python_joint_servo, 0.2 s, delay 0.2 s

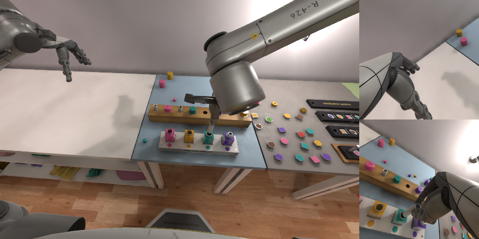R joints 118 49 -101 133 -108 77 -58, 451 -85 169, 0 0 -100, 98 -20 0, 4, tips 16 35 134, 17 63 136, 7 49 67, -11 47 60. L joints 35 78 -14 118 68 -82 41, 608 441 234, 0 0 -100, -100 0 0, 104, tips 9 10 133, 25 -112 135, 6 -113 135, -11 -113 131. Torso joints 624. Base. Camera 131 8 538, 64 5 -77, 7 -100 0
right.servo_j([2.062, 0.849, -1.767, 2.313, -1.878, 1.336, -1.005])
right.gripper.move(0.004)
right.move_thumb(0.016, 0.035, 0.134)
right.move_index(0.017, 0.063, 0.136)
right.move_middle(0.007, 0.049, 0.067)
right.move_ring(-0.011, 0.047, 0.060)
left.servo_j([0.605, 1.365, -0.242, 2.062, 1.189, -1.439, 0.711])
left.gripper.move(0.104)
left.move_thumb(0.009, 0.010, 0.133)
left.move_index(0.025, -0.112, 0.135)
left.move_middle(0.006, -0.113, 0.135)
left.move_ring(-0.011, -0.113, 0.131)
torso.move(0.624)
base.move(0.000, 0.000, 0.000)

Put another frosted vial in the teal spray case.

right.servo_j([2.018, 0.813, -1.784, 2.317, -1.938, 1.343, -0.956])
right.gripper.move(0.000)
right.move_thumb(0.016, 0.048, 0.131)
right.move_index(0.019, 0.050, 0.131)
right.move_ring(-0.011, 0.046, 0.060)
